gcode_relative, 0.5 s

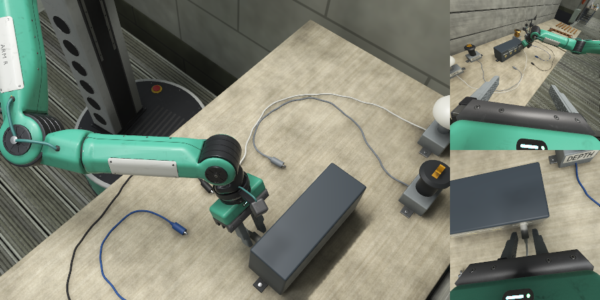R 736 -371 61, 44 -9 -89, -18 -98 1, 32. L 495 134 347, 32 -80 -50, -92 -38 3, 110. Camera 889 -692 932, -30 45 -84, 84 55 -1

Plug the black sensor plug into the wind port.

T1 G91 G1 X-77.4 Y27.1 Z30.9 A0.3 B-0.2 C-2.9 S32.2
T2 G91 G1 X0.3 Y0.1 Z0.0
